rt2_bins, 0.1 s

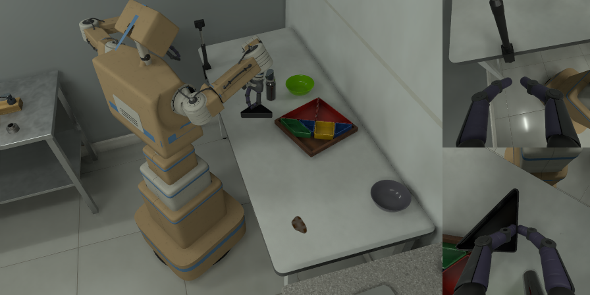R 395 -168 91, -27 2 -96, 8 100 0, 0, tips 0 -6 145, 0 7 146. L 405 396 119, 48 -38 -79, -62 -79 0, 14, tips 0 15 147, 0 -15 147. Base. Camera -535 -1168 1290, 40 56 -73, 73 -67 -11

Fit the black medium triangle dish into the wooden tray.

0 129 119 132 128 128 148 255 128 128 128 128 128 128 128 128 128 128 128 128 227 128 128 128 128 128 128 128 128 128
